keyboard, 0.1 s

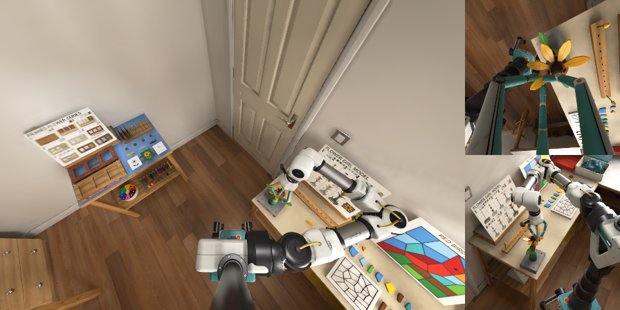R 246 850 228, -8 99 -12, 97 5 -25, 14, tips 0 -16 199, 6 3 196, -15 10 199. Base. Camera 1156, 0 87 49, 100 1 0

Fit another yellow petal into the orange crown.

> f1 x14
